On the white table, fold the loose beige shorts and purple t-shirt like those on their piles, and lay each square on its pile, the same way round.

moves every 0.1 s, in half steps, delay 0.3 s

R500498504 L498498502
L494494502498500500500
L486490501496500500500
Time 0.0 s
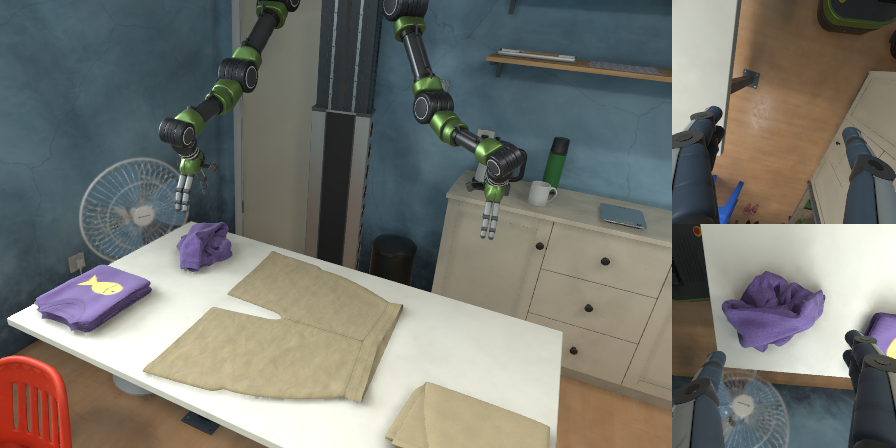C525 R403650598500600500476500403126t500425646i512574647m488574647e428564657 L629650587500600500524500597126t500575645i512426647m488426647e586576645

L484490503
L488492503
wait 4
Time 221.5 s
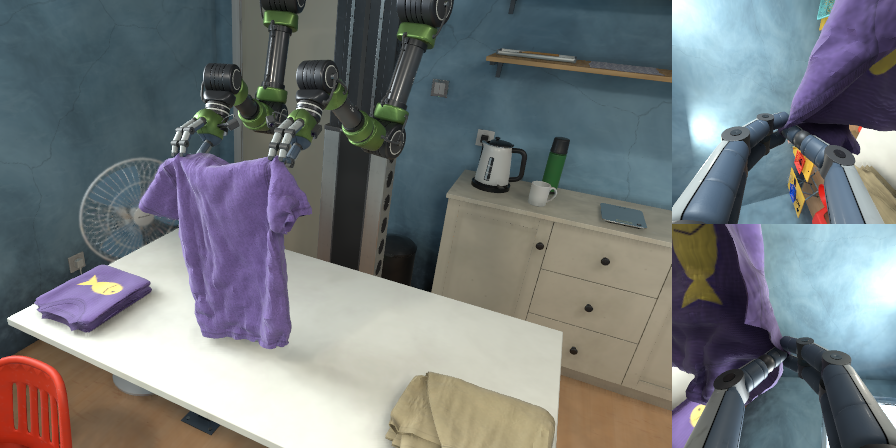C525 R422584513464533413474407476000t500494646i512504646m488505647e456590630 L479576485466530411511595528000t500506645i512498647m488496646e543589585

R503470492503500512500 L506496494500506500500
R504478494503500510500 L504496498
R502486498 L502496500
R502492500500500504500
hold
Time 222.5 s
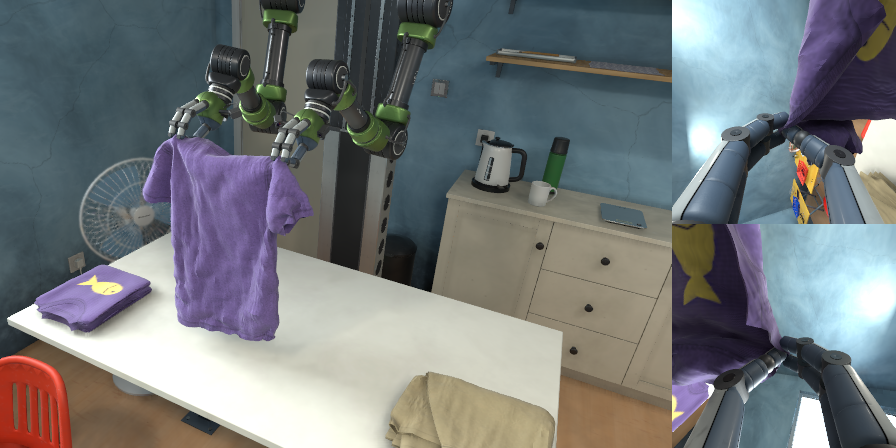C525 R422575509460531414487405472000t500494646i512504646m488505647e456588624 L481575482460531413513595528000t500506645i512498647m488496647e543588584

hold
R500498504
hold
hold
hold
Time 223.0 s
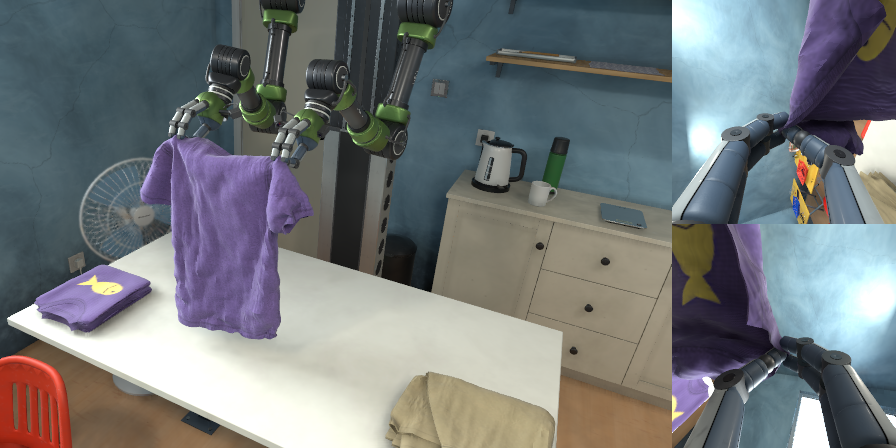C525 R422575509460531414487405472000t500494646i512504646m488505647e456588624 L481575482460531413513595528000t500506645i512498647m488496647e543588584

hold
hold
hold
hold
R498498498 L500498498
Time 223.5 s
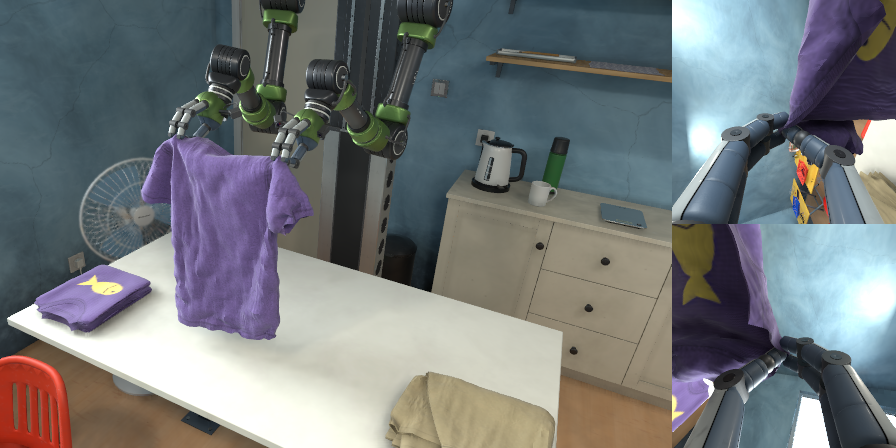C525 R422575509460531414487405472000t500494646i512504646m488505647e456588624 L481575482460531413513595528000t500506645i512498647m488496647e543588584

R495498492 L497498492
R493498484 L493498484
R490498477 L488500477
R486498471 L486500471
R484500467 L484498467500502500500
R481498465 L483498465
R481498465 L481498463
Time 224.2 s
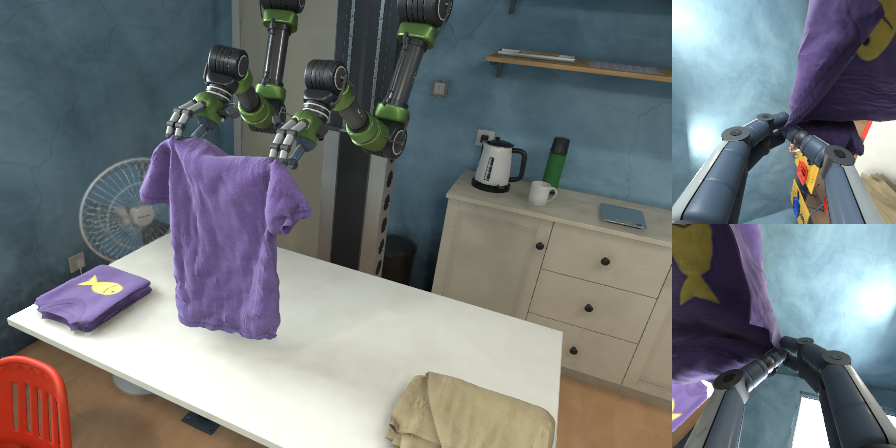C525 R421575507460531414487405472000t500494646i512504646m488505647e456587622 L480575480460531413513595528000t500506645i512498647m488496647e542588582

R482498467 L484498467
R484498471 L484498471
R486502477 L486502477
R489506481 L487506483
R491514487 L489514489
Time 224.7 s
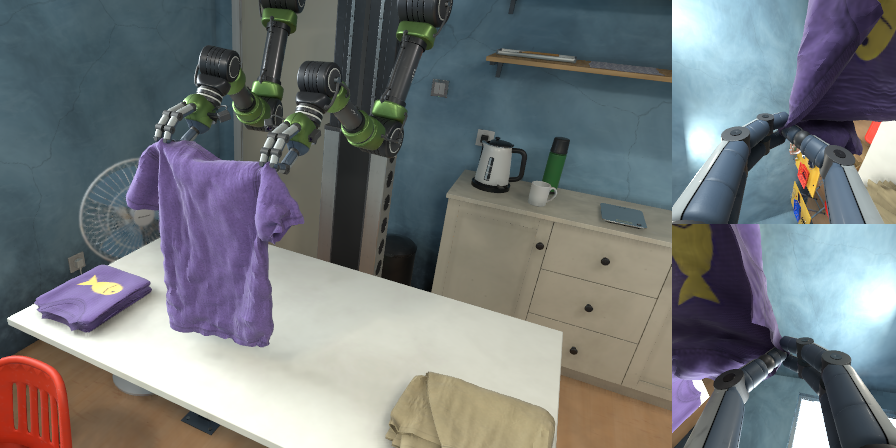C525 R417575499460531414487405472000t500494646i512504646m488505647e453584615 L476575471460531414513595528000t500506645i512498647m488496647e539584576

R493520492 L494520494502500500500
R500528506500500500500 L500530504
R505536520 L505536518
R513544535502500498500 L512548533502500500500
R517550547 L517552545
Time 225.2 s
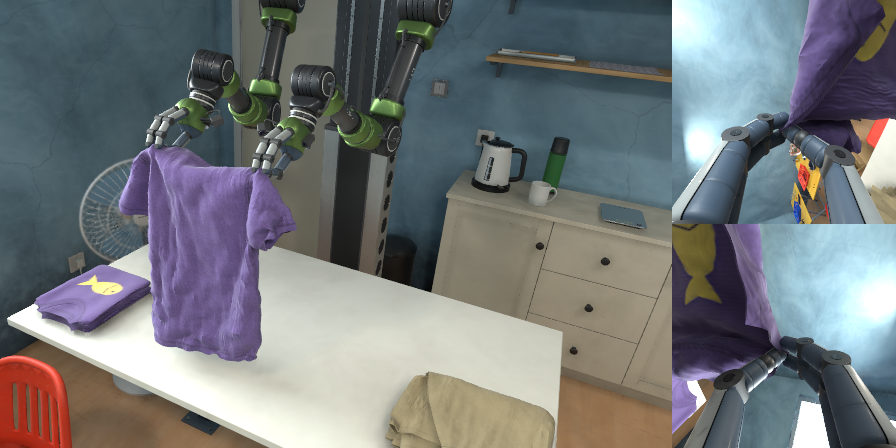C525 R415578495460531414487405472000t500494646i512504646m488505647e453583614 L473578468460531414513595528000t500506645i512498647m488496647e538583574

R522554555 L522558551
R524558556502500500500 L522560555502500498500
R524562558 L522564557
R524564560502500500500 L522566559
R525568562 L524570560
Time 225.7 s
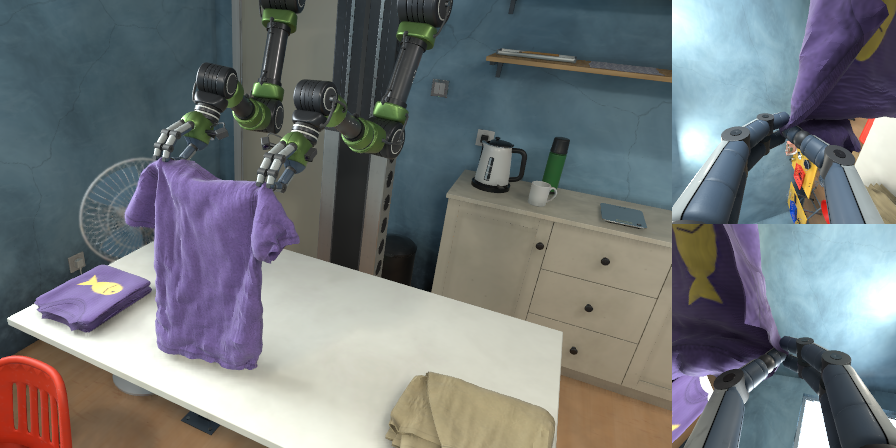C525 R418587502461532414486405471000t500494646i512504646m488505647e455588624 L476588475460532414513595529000t500506645i512498647m488496647e543588583

R527570566502500500500 L527572564502500500500
R527572570 L527574566
R529572572 L527574568
R529572572502500498500 L529574568502500500500
R529572570 L529574568
